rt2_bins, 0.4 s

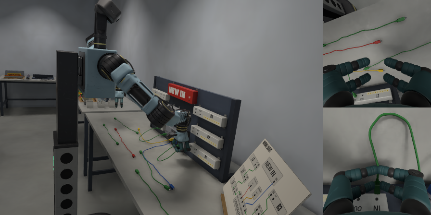R 475 -192 60, 5 0 -100, -1 100 0, 0, tips 19 -4 107, 19 6 108, -19 11 108, -19 -11 108. L 284 407 173, 2 -1 -100, 29 96 -1, 24, tips 19 20 109, 19 -20 109, -19 -20 109, -19 20 109. Base. Camera -184 -1214 589, 44 87 -22, 90 -43 9

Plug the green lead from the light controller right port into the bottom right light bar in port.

0 138 127 128 126 129 130 255 128 128 128 128 128 128 128 128 128 128 128 128 128 128 128 128 128 128 200 128 128 128 128 128 128 128 128 128 128 128 128 128 128 128
